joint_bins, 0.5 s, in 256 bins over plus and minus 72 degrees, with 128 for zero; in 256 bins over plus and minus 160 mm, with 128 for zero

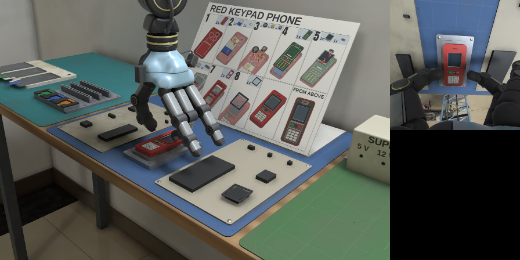R joints -5 48 -30 107 36 35 62, 667 -210 46, -1 -2 -100, -32 -95 2, 50, tips 0 -38 160, 30 124 157, 0 36 162, -30 121 160. Torso joints 582. Camera -11 -569 398, 84 36 -41, 40 -92 3

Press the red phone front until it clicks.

131 127 130 129 130 127 125 62 128 131 127 128 128 128 128 121 127 128 128 128 128
